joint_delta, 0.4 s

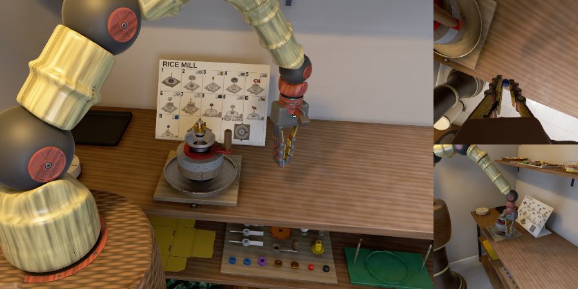R joints 51 42 23 73 1 42 -65, 458 -530 163, 0 1 -100, 24 -97 -1, 16. Torso joints 393. Base. Camera -502 -225 840, 84 -10 -54, -11 -99 1

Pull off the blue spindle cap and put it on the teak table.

R512593516445497439491484 B500500500
